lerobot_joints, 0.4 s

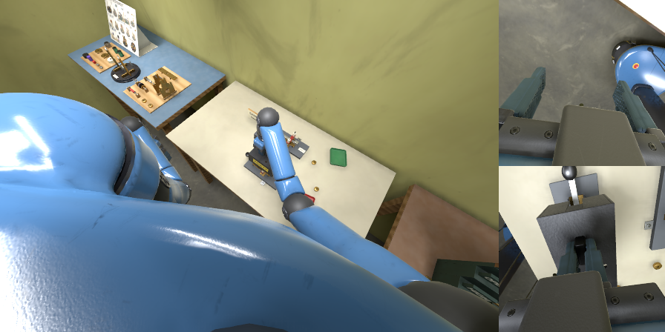R joints -39 30 83 0 -112 -33, 481 115 182, 0 0 -100, 95 -30 0, 13. L joints 60 15 95 0 -110 -60, 300 597 123, 0 0 -100, 0 -100 0, 94. Torso joints 801. Base. Camera 87 24 855, 40 16 -90, 38 -93 0
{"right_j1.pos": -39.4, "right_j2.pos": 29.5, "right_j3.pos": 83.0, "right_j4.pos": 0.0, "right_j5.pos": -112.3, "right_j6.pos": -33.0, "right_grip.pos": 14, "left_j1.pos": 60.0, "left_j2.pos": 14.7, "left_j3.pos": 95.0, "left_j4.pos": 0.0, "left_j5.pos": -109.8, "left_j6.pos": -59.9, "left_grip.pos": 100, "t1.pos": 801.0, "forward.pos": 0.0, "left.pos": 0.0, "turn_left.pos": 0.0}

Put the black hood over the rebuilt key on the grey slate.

{"right_j1.pos": -40.1, "right_j2.pos": 28.2, "right_j3.pos": 75.6, "right_j4.pos": 0.2, "right_j5.pos": -103.7, "right_j6.pos": -32.3, "right_grip.pos": 0, "left_j1.pos": 60.0, "left_j2.pos": 14.8, "left_j3.pos": 94.9, "left_j4.pos": 0.0, "left_j5.pos": -109.7, "left_j6.pos": -60.0, "left_grip.pos": 100, "t1.pos": 801.1, "forward.pos": 0.1, "left.pos": 0.0, "turn_left.pos": 0.0}
